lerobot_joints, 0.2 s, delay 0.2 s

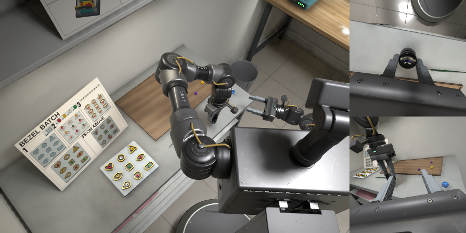R joints 50 34 -100 85 22 27 -123, 525 -34 121, 26 97 0, 97 -26 0, 64. L joints 83 19 -108 101 -72 -10 35, 469 139 80, 0 0 -100, -69 73 0, 42. Torso joints 861. Base. Camera -264 350 1267, 52 -2 -86, 4 -100 4
{"right_j1.pos": 50.1, "right_j2.pos": 34.4, "right_j3.pos": -100.2, "right_j4.pos": 84.6, "right_j5.pos": 21.5, "right_j6.pos": 27.3, "right_j7.pos": -122.9, "right_grip.pos": 58, "left_j1.pos": 83.0, "left_j2.pos": 19.1, "left_j3.pos": -107.8, "left_j4.pos": 101.3, "left_j5.pos": -71.6, "left_j6.pos": -10.1, "left_j7.pos": 34.9, "left_grip.pos": 38, "t1.pos": 861.1, "forward.pos": 0.0, "left.pos": 0.0, "turn_left.pos": 0.0}

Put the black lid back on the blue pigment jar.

{"right_j1.pos": 50.1, "right_j2.pos": 34.4, "right_j3.pos": -100.2, "right_j4.pos": 84.6, "right_j5.pos": 21.5, "right_j6.pos": 27.3, "right_j7.pos": -122.9, "right_grip.pos": 58, "left_j1.pos": 80.4, "left_j2.pos": 18.5, "left_j3.pos": -108.8, "left_j4.pos": 98.3, "left_j5.pos": -69.6, "left_j6.pos": -11.9, "left_j7.pos": 32.2, "left_grip.pos": 31, "t1.pos": 861.2, "forward.pos": 0.1, "left.pos": 0.1, "turn_left.pos": 0.0}
